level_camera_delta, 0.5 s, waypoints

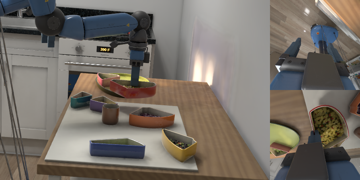R 31 412 1603, -1 100 0, -1 0 -100, 3. L -352 349 1938, 0 100 0, 43 0 -90, 94. Base. Camera 505, 2 27 96, 100 -8 0

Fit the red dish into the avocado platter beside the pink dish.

R494499572499557500497 L500500500 B500500500
